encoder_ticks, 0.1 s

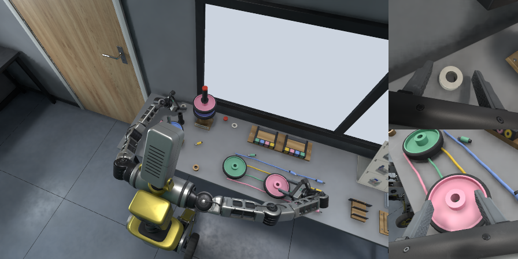R joints 103 81 -128 35 -21 102 -116, 350 -588 92, 31 72 -62, 92 -39 0, 69. L joints 58 25 -38 52 -105 53 -40, 701 195 32, 60 -51 -62, -65 -76 0, 65. Torso joints 242. Base. Camera -226 -314 1386, 48 22 -85, 38 -92 -2
3216,2967,589,2446,1807,3204,724,69,2703,2334,1621,2636,851,2652,1598,65,242,0,0,2048

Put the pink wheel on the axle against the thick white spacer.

3216,2967,589,2446,1808,3204,724,69,2698,2326,1621,2617,856,2640,1579,65,242,0,0,2048
